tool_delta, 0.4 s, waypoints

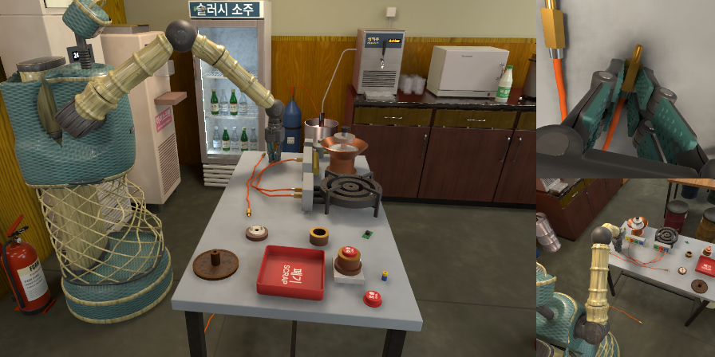R 31 630 1565, 0 100 1, 92 0 -40, 16. Camera 1448, 0 43 90, 100 0 0

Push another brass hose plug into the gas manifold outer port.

R500499492500500499484
